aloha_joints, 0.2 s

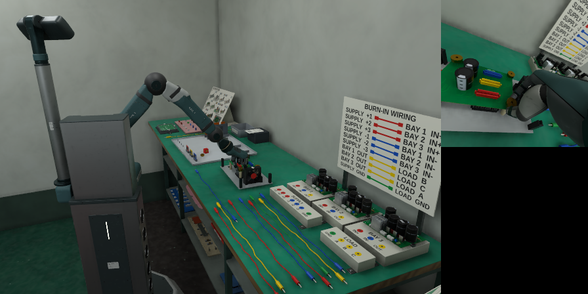R joints 81 33 107 0 23, 182 -589 878, 25 -4 -97, -16 -99 0, 8, tips 10 31 124, 15 63 125, 7 45 62. Torso joints 581. Base. Camera -1343 -415 1527, 94 -5 -33, -6 -100 -3
[1.412, 0.584, 1.875, -0.007, 0.405, 0.08, 0.010, 0.031, 0.124, 0.015, 0.063, 0.125, 0.007, 0.045, 0.062, 0.581, 0.000, 0.000, 0.000]

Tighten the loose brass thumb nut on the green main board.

[1.415, 0.583, 1.876, -0.006, 0.404, 0.00, 0.023, 0.056, 0.115, 0.019, 0.040, 0.116, 0.007, 0.045, 0.062, 0.581, 0.000, 0.000, 0.000]
